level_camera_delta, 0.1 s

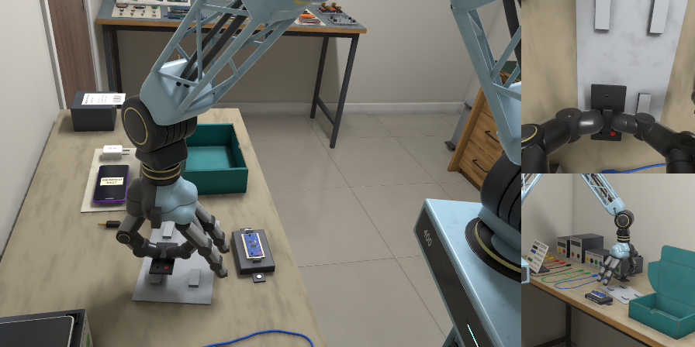R -122 567 558, -1 100 0, 100 1 2, 7, tips 0 -17 158, 30 106 171, 0 13 160, -30 105 172. Base. Camera 624, 5 55 83, 100 -9 0

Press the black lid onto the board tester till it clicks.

R537472518501495501493t500505498i500492505m500491496r500494503 B500500500
